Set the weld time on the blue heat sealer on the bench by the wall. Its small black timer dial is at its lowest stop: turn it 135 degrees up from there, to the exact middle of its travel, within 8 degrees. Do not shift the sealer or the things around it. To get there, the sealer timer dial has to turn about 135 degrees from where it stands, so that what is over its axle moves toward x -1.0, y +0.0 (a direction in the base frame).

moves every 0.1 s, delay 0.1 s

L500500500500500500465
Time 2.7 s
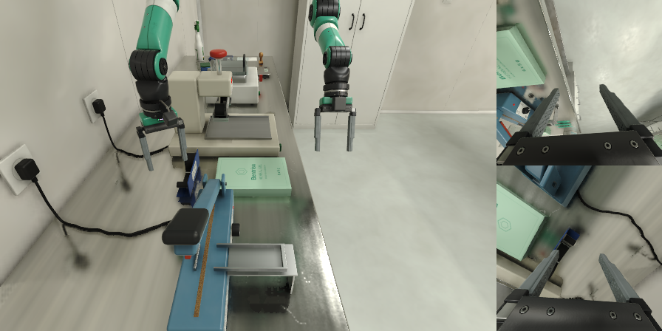C535 R448608400500600499414499449080e453500440 L562607415500588452600500499080e562530501

R496497493498497501500 L497499500500501500500
R489493481494493501500 L492498500500503501500
R481488468490488503500 L487497500499505502500
R475483459487485504500 L484497500499507502500
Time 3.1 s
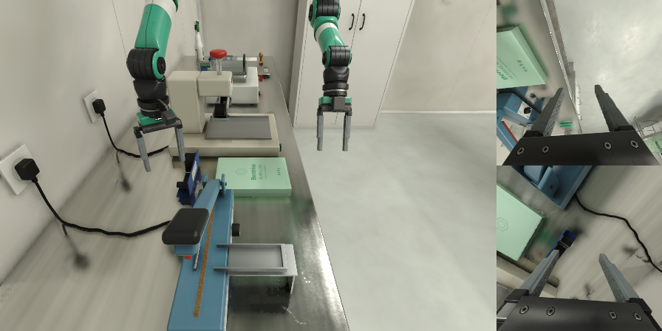C535 R446607397499600495417497445080e453500440 L561607415499588452600500498053e562530501

R472480457486483506500e492513512 L482496501499508502500
R470478458486482507500e492515514 L482496501499508502500
R470477462487482508500e492515514 L481496502499508502500
R468475464487483509500 L482496502499508502500
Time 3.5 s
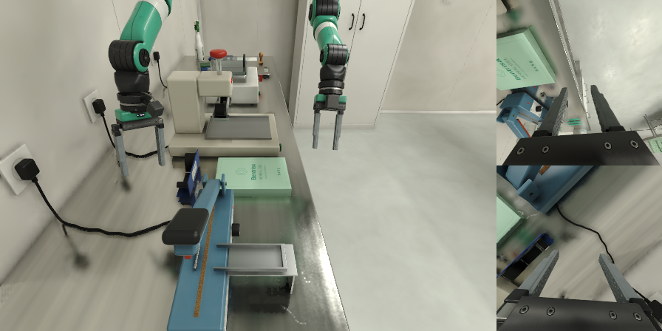C535 R437601384496598480429483432080e450502442 L555606416493587451599503489045e562530502

R467472465487483511500 L481496502499508502500
R466471468487483512500 L481495502499508503500
R465469471487483513500 L480495503499508503500
R465469475488483514500 L480495503499508503500
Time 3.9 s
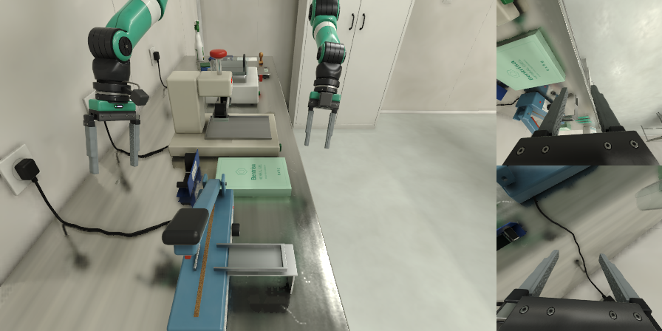C535 R426592372490593465447465423080e447505446 L549604416486586451598505480045e563530503

R465468479489483515500 L480495503499508502500
R466467483490484516500 L481495503498509502500
R466466487491485517500 L481495503498509502500
R467466491491485518500 L481495504498509503500
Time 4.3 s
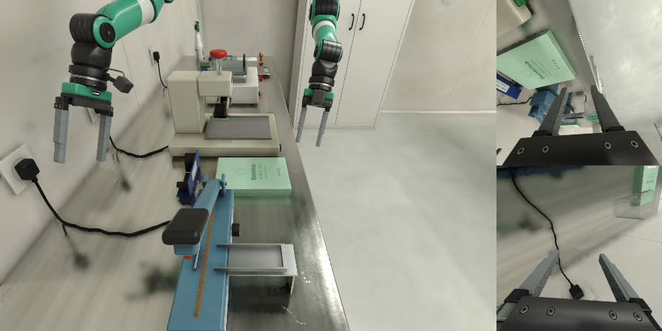C535 R415581366483585451469448420080e445509450 L542603417479585452595507471045e563530504

R467466495492486519500 L481495504499508503500
R469467499493486520500 L482495504499508503500
R470467503494487521500 L482495504499508502500
R471467507495487521500 L482494504498508502500
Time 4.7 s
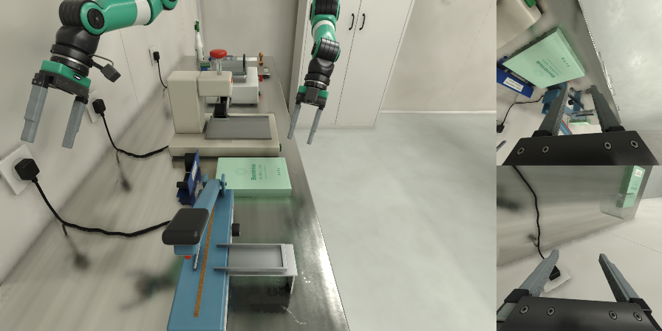C535 R404570364475576440494437422080e444513455 L536601419472584453592509462045e563530505

R473468511496488521500 L481494505498508502500
R475469515497489522500 L481494505498508503500
R478470519498489523500 L481494506498508503500
R480471524499490523500 L482494506498508503500
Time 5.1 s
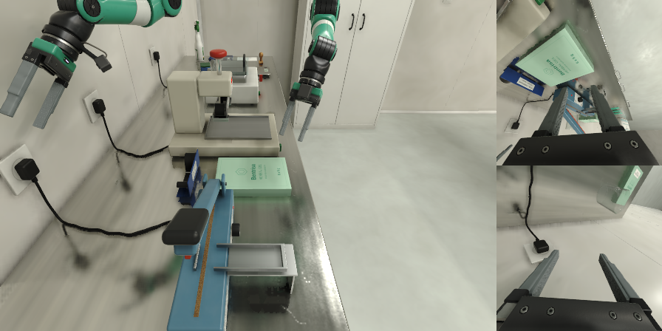C535 R395560368466566433521436426080e444518462 L530599420466582454588510454045e564530505

R482473528500491523500 L482494506498508503500
R485475533501491523500 L482494506499508502500
R489477537502492523500 L482494506499508502500
R493479542503492523500 L482494506498508502500
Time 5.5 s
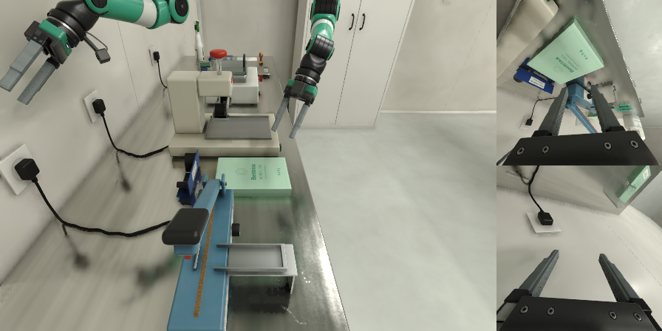C535 R390551377458557429544445429080e446523472 L524597422460580456583512446045e564530506

R498481548504492523500 L483493506498508503500
R503484554506493523500 L483493507498508503500
R509488559508493522500 L483493507498508503500
R515492563510494520500 L483493507498508503500
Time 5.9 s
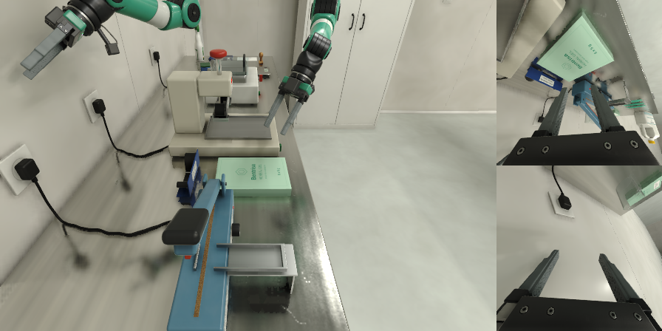C535 R389545391452549428561460432080e452528485 L519596424455578458578513439045e564530506

R521495566511495518500 L483493508498508503500
R525499566511495515500 L483493508498508503500
R530502565511496512500 L483493509498509503500
R533504564512496509500 L483493508498508503500
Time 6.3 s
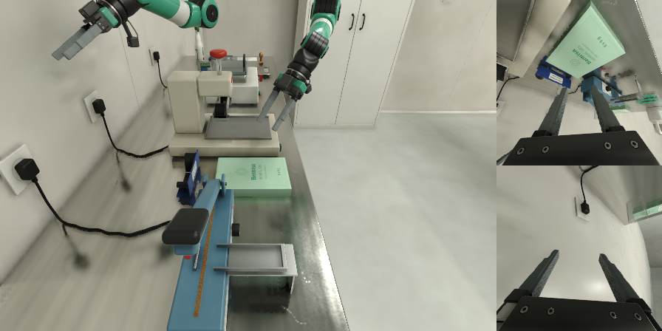C535 R396543414446547430573484433080e464530502 L513593427448576461571514431045e565530506

R534505560512497506500 L484494508498508503500
R532506552511497504500 L486494507498507502500
R525505539508498502500 L489495506498505502500
R516503523 L494497503499503501500
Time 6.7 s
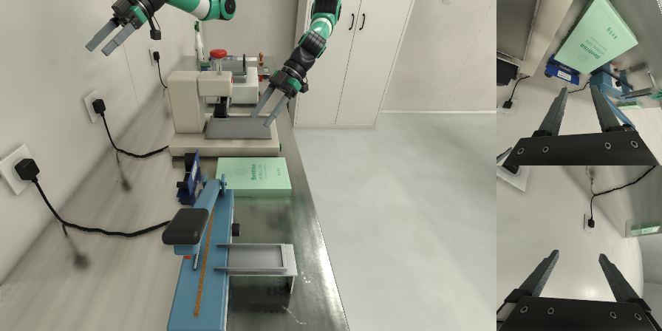C535 R407544433445551434576498435080e478526518 L508591429442573464565514425045e565530506

R507502511
hold
hold
hold
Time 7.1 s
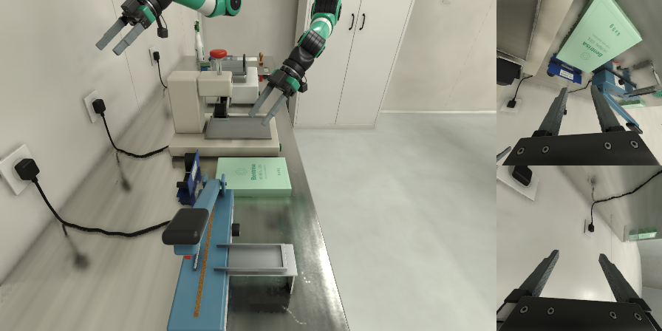C535 R410545437445553435576500435080e482524523 L507591430441573464563514424045e565530506

hold
B503503496
B508510488
R501500499 B514518478
B520525469
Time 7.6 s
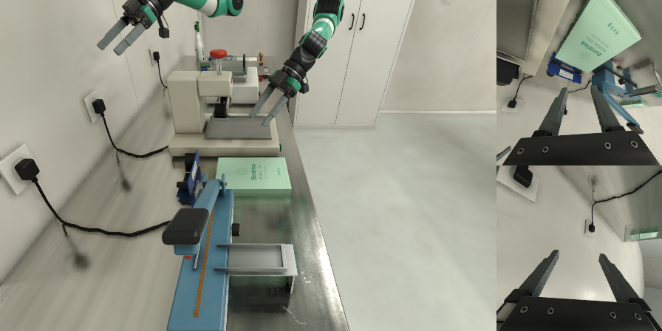C535 R411545438444553437575500434080e485524522 L508591428440573466562514422045e567530504

B527531461
B532537454
B537542447
B540546442
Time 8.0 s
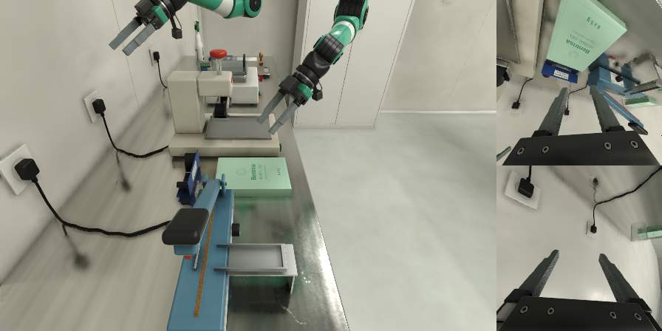C535 R418545438436553444566500425080e500524514 L513591417437573473552514416045e579530487

B543548438
B545550435
B547552433
B547552433
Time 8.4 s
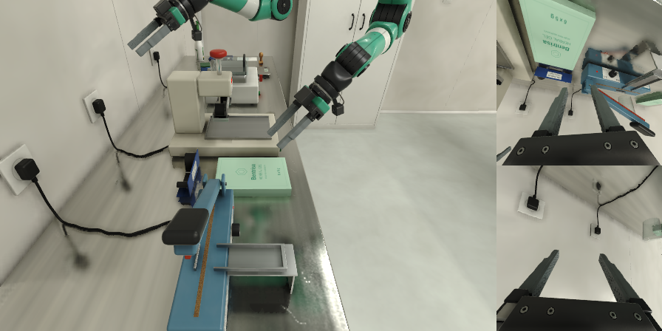C535 R428545438427553457551500414080e522524497 L518591398433573486535514407045e596530456

B546551434
B543548437
B540545441
B537542447
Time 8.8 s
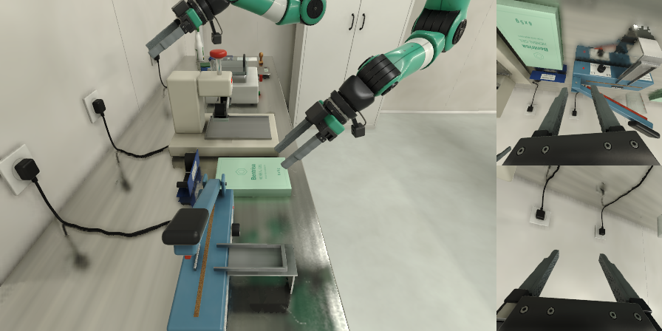C535 R439545435420553472533500406080e543524475 L519591379431573499516514402045e607530420

B532537453
B527531460
B521525468
B515518477
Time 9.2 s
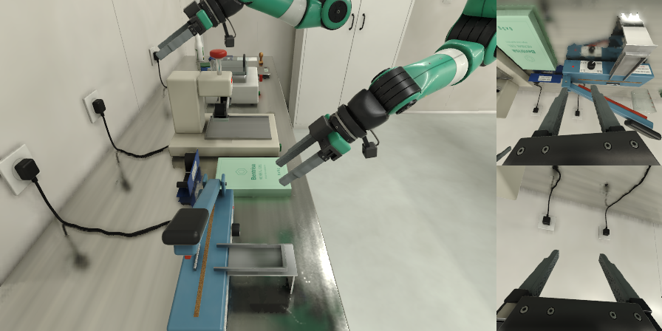C535 R445545432417553483520500402080e554524456 L517591366432573508503514401045e610530392

B509511487
hold
L500500501
hold
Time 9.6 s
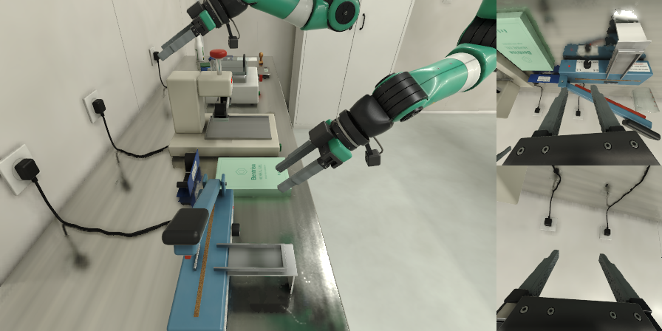C535 R447545430416553486517500401080e558524449 L517591362432573510500514401045e610530383

hold
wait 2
R500503500 L500503500
R500508500e500508500 L500508500e500508500
R500517500e500517500 L500517500e500517500
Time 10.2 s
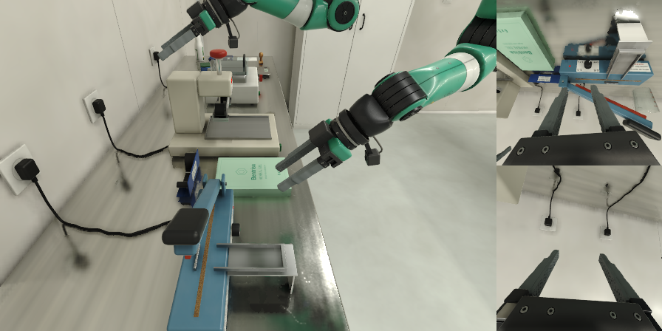C535 R447545431416553486517500401080e558524450 L517591362432573510500514401045e610530384

R500526500e500525500 L500526500e500525500
R500532500e501527500 L500533500e499528499
R500532500e501527500 L500532500e499528499
R500529500e501527500 L500529500e499527500
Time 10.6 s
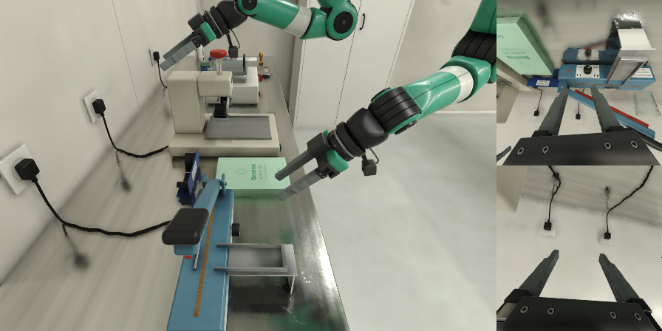C535 R447552431416553486517500401080e558530450 L517598362432573510500514401045e610536384

R500527500e500527500 L500526500e500527500
R500527500e500527500 L500527500e500527500
R500528500e500527500 L500528500e500527500
R500527500e500527500 L500527500e500527500
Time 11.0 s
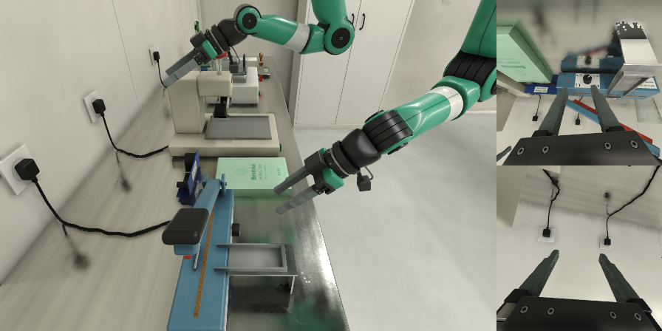C535 R447562431416553486517500401080e558539450 L517607362432573510500514401045e610545383

R500527500e500527500 L500526500e500527500
R500525500e500527500 L500525500e500527500
R500520500e499528500 L500520500e501527501
R500512500e499520500 L500512500e501519501
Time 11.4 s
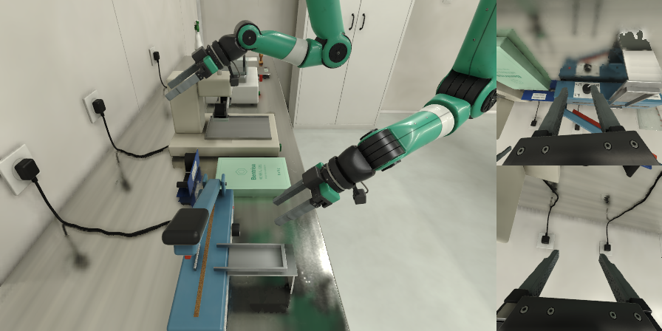C535 R447571431416553486517500401080e558547450 L517616362432573510500514401045e610554383

hold
L500502500
hold
hold
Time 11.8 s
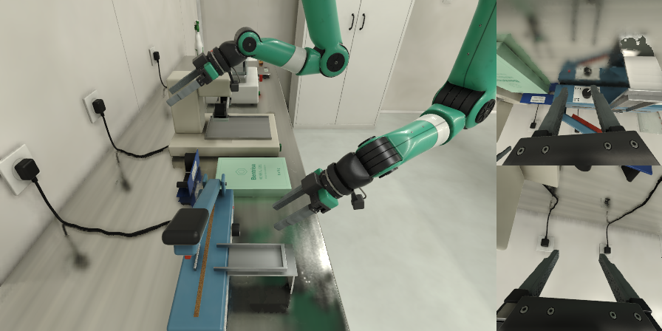C535 R447574431416553486517500401080e558552450 L517619362432573510500514401045e610558384

hold
L484505498504500499500
L468511495509501498500
L451515492513501497500
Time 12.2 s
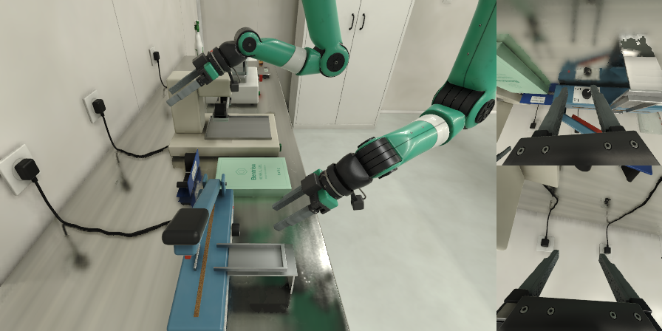C535 R447574431416553486517500401080e558552450 L516620362432573511500515401045e609559383

L446517491514501497500
L452515492513501497500
L462512494510500497500
L478507497506500498500
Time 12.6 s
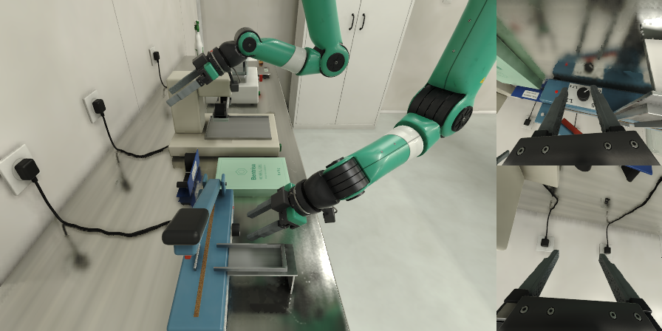C535 R447574431416553486517500401080e558552450 L500625360434572523499529404045e590557372

L490504499
hold
hold
hold
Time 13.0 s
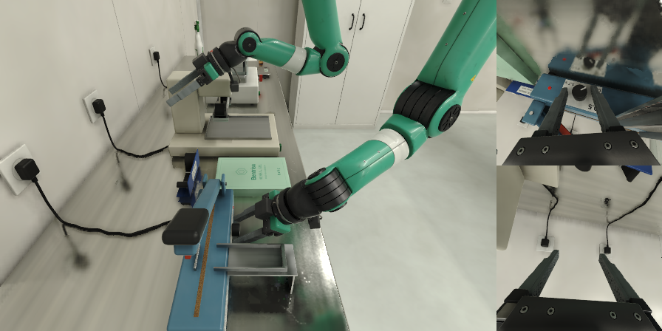C535 R447574431416553486517500401080e558552450 L494627359436572526500534406045e582555368

hold
L500500500500500500460
L500500500500500500460
L500500500500500500460
L500500500500500500460
hold
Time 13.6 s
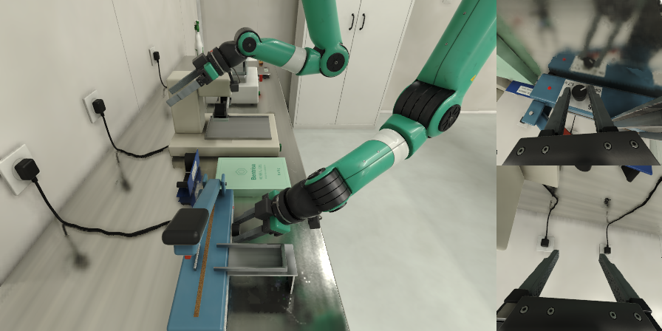C535 R447574431416553486517500401080e558552450 L494627359436572526500534406029e582555368

hold
L500501500496500500500
L500501499488500500500
L500501499480500500500
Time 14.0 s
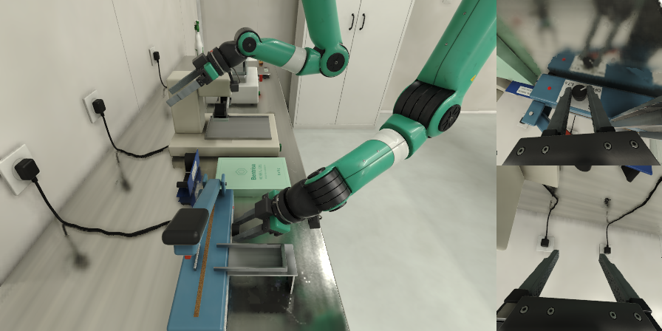C535 R447574431416553486517500401080e558552450 L494627359436572525500532405029e582555368

L500501498476500500500
L500501498474500500500
L500501498474500500500
L500501498473500500500
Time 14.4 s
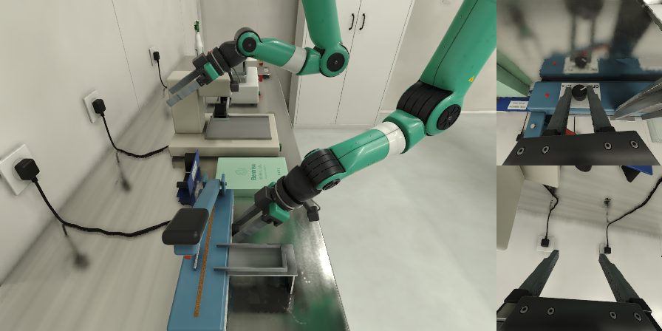C535 R447574431416553486517500401080e558552450 L494627359436576505500506400029e587557373

L500501498474500500500
L500501498474500500500
L501501498474501499500
L501501498474501499500
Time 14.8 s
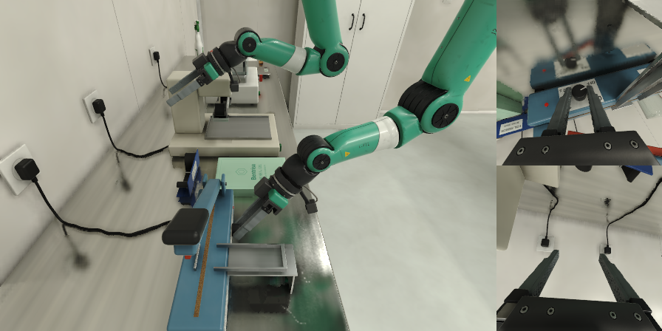C535 R447574431416553486517500401080e558552450 L494627358435574482501477403029e590557378

L501501498474501499500
L501501498474501499500
L501501498474501499500
L501501498474500499500
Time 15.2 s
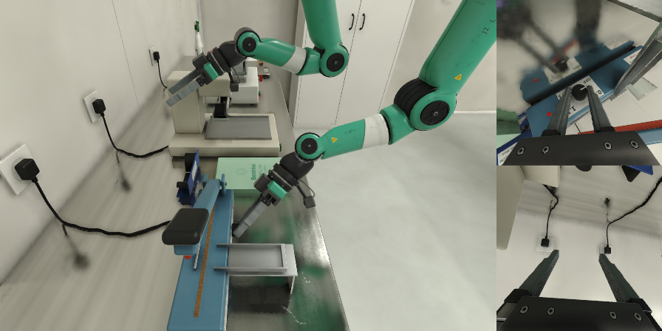C535 R447574431416553486517500401080e558552450 L494627358435565461501449414029e588557380

L501501498474500499500
L501501499478500499500
L501501499486500499500
hold
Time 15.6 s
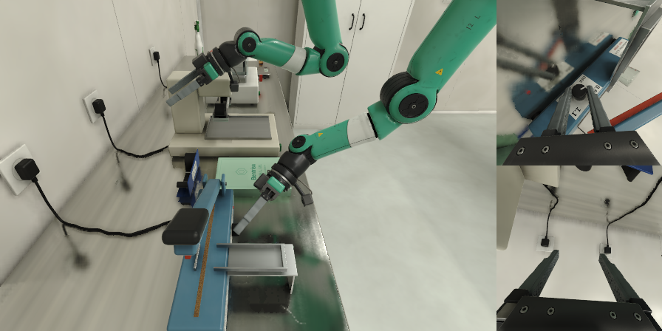C535 R447574431416553486517500401080e558552450 L494626358435552445501428431029e581555384

hold
hold
hold
L501501499500500499516
hold
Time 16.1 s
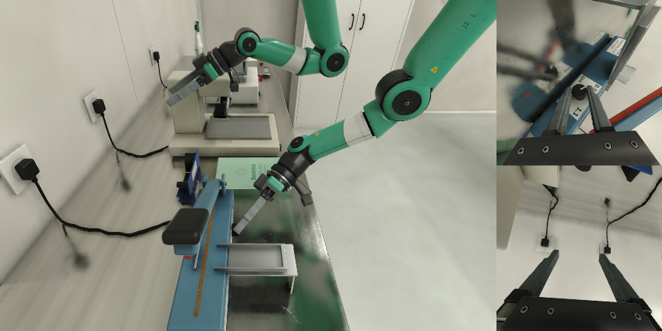C535 R447574431416553486517500401080e558552450 L494626358435551443501426433029e579554385

L500501499
hold
L500501500501500500500
L501501500508500500500
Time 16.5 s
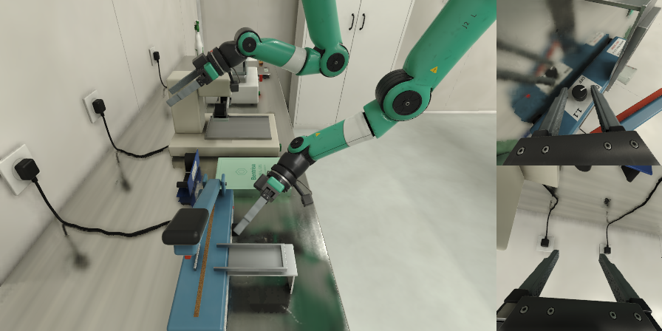C535 R447574431416553486517500401080e558552450 L494627357436551443500426433045e578554385

L501502500516500500500
L501501500522500500500
L501500501525500500500
L500500502526500500500
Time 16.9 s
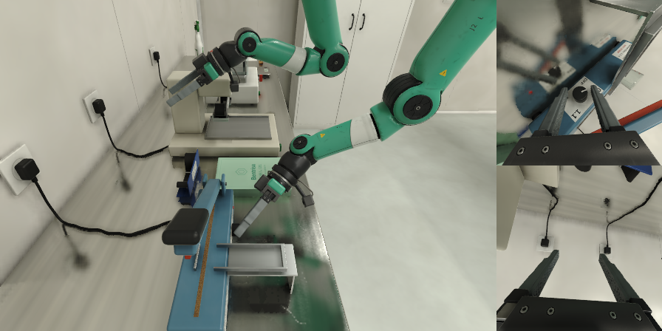C535 R447574431416553486517500401080e558552450 L494627357436559450500435424045e584556383

L500500502526501501500
L500500502526501501500
L500500502527500501500
L499499502527500501500
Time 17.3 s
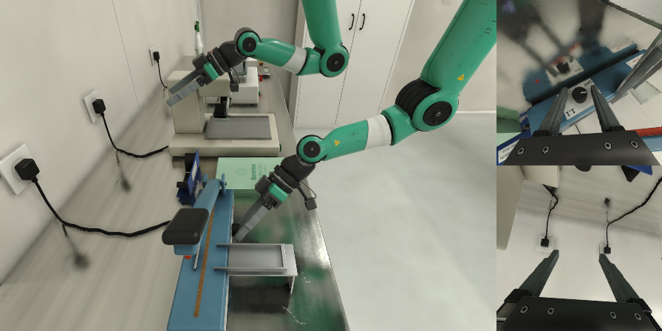C535 R447574431416553486517500401080e558552450 L495628358436571469500460408045e589557379

L499499502527500500500
L499499503526501500500
L499499503526501501500
L498499503526500501500
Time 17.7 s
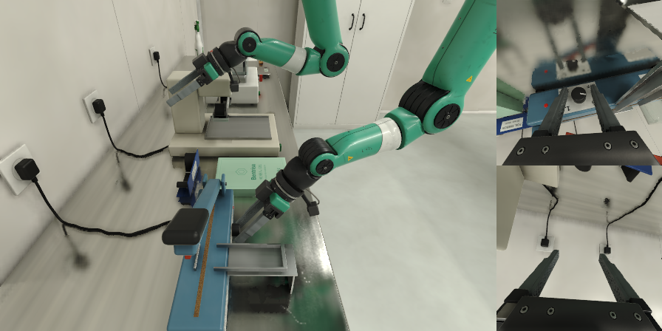C535 R447574431416553486517500401080e558552450 L495628358436577491500489401045e589557376

L498499502527500501500
L498499502527500500500
L498499502525500500500
L499498502518500500500
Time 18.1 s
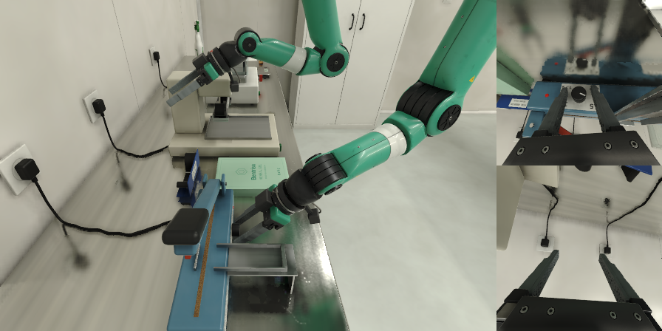C535 R447574431416553486517500401080e558552450 L494628359436575514500519402045e585556372

L499498501
hold
hold
hold
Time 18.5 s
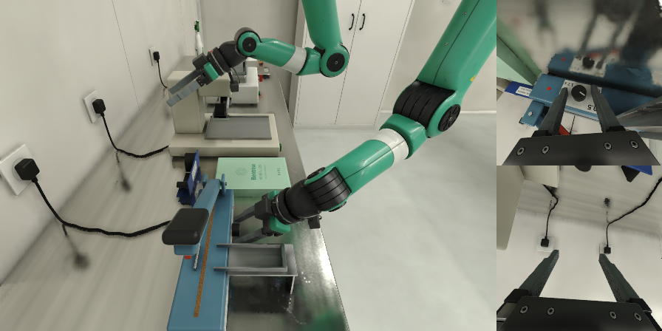C535 R447574431416553486517500401080e558552450 L494627359436572526500534406045e582555368

L500501500500500500460
L500500500500500500460
L500500500500500500460
L500500499500500500471
